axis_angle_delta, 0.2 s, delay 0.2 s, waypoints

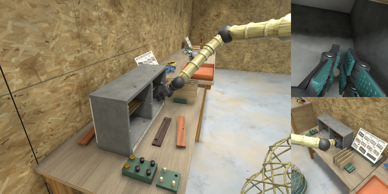R 800 -552 70, 64 -32 -70, -43 -90 2, 10. Base. Camera 695 654 632, 16 -90 -42, -99 -17 -1

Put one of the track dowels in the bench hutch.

position: 0.0 0.0 -0.2; rotation: 0.09 0.98 0.20 0.2; gripper: 2.5
base: 0.0 0.0 0.0
